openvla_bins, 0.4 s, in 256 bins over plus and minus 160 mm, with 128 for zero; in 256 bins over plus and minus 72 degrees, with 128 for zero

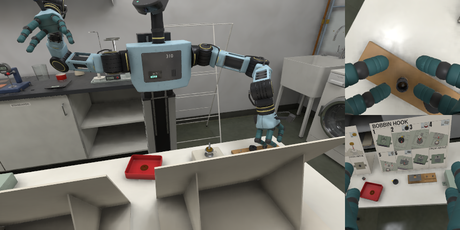R -396 -238 582, 24 83 -50, -97 24 -8, 112, tips 19 -66 131, 19 66 131, -19 66 131, -19 -66 131. L 380 118 701, 27 94 19, -75 33 -57, 26, tips 19 21 109, 19 -21 109, -19 -21 109, -19 21 109. Base. Camera 485, -4 -89 -46

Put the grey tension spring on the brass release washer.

128 128 128 128 128 128 255 128 128 128 128 128 128 128 128 128 128 128 128 127 128 127 128 128 128 59 128 128 128 128 128 128 128 128 128 128 128 128 128 128 128
